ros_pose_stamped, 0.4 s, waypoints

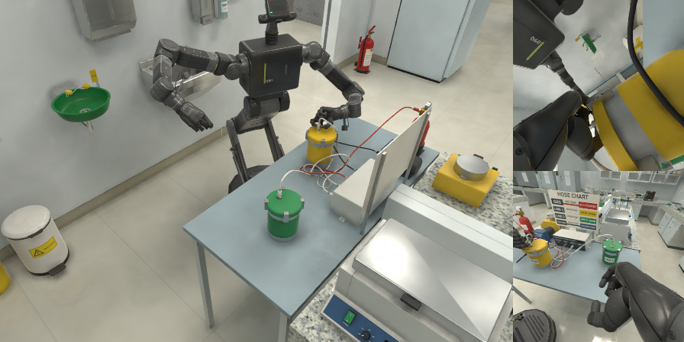R 399 -472 310, -18 49 -85, 94 34 0, 15, tips 18 26 107, 17 68 108, 6 44 75, -10 40 66, -21 39 59. L 443 34 195, 61 -79 -4, 79 61 -2, 1, tips 17 -36 105, 19 -59 109, 6 -45 63, -10 -43 55, -22 -42 51. Base. Camera 1627 -799 1126, -70 31 -64, 40 91 0
right_pose: {position: {x: 0.3988, y: -0.4723, z: 0.3104}, orientation: {x: -0.552, y: -0.788, z: -0.156, w: 0.225}}
right_gripper: {position: 0.0152}
right_thumb: {thumb_x: 0.0175, thumb_y: 0.0259, thumb_z: 0.1067}
right_index: {index_x: 0.0172, index_y: 0.0685, index_z: 0.1082}
right_middle: {middle_x: 0.0064, middle_y: 0.0436, middle_z: 0.0748}
right_ring: {ring_x: -0.0098, ring_y: 0.0401, ring_z: 0.0662}
right_little: {little_x: -0.0213, little_y: 0.0390, little_z: 0.0594}
left_pose: {position: {x: 0.4430, y: 0.0338, z: 0.1953}, orientation: {x: 0.310, y: 0.651, z: -0.312, w: 0.619}}
left_gripper: {position: 0.0013}
left_thumb: {thumb_x: 0.0174, thumb_y: -0.0360, thumb_z: 0.1054}
left_index: {index_x: 0.0189, index_y: -0.0593, index_z: 0.1085}
left_middle: {middle_x: 0.0063, middle_y: -0.0453, middle_z: 0.0625}
left_ring: {ring_x: -0.0099, ring_y: -0.0433, ring_z: 0.0552}
left_little: {little_x: -0.0219, little_y: -0.0420, little_z: 0.0506}
base: {forward: 0.0000, left: 0.0000, turn_left: 0.000}

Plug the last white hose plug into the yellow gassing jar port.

right_pose: {position: {x: 0.3987, y: -0.4720, z: 0.3102}, orientation: {x: -0.552, y: -0.788, z: -0.156, w: 0.225}}
right_gripper: {position: 0.0153}
right_thumb: {thumb_x: 0.0174, thumb_y: 0.0261, thumb_z: 0.1066}
right_index: {index_x: 0.0172, index_y: 0.0684, index_z: 0.1082}
right_middle: {middle_x: 0.0064, middle_y: 0.0436, middle_z: 0.0747}
right_ring: {ring_x: -0.0098, ring_y: 0.0401, ring_z: 0.0660}
right_little: {little_x: -0.0207, little_y: 0.0391, little_z: 0.0591}
left_pose: {position: {x: 0.4435, y: 0.0355, z: 0.1916}, orientation: {x: 0.311, y: 0.650, z: -0.310, w: 0.620}}
left_gripper: {position: 0.0055}
left_thumb: {thumb_x: 0.0168, thumb_y: -0.0333, thumb_z: 0.1056}
left_index: {index_x: 0.0177, index_y: -0.0623, index_z: 0.1081}
left_middle: {middle_x: 0.0063, middle_y: -0.0452, middle_z: 0.0626}
left_ring: {ring_x: -0.0101, ring_y: -0.0426, ring_z: 0.0558}
left_little: {little_x: -0.0221, little_y: -0.0419, little_z: 0.0510}
base: {forward: -0.0001, left: 0.0000, turn_left: 0.000}
